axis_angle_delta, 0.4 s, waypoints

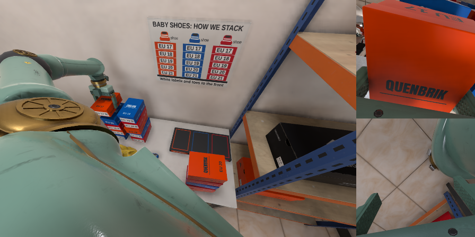R 26 -310 561, 0 0 -100, 1 100 0, 110. L 198 704 1012, -21 -13 -97, 52 -85 0, 98. Base. Head 41 50. Camera 86 51 1506, 48 42 -77, 65 -76 0

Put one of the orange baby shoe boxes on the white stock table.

right position: -0.1 0.0 -0.1; rotation: 0.75 0.53 -0.40 0.2
left position: 1.2 -2.9 5.0; rotation: 0.14 0.50 0.86 0.2; gripper: 9.4
base: 0.0 0.0 0.0
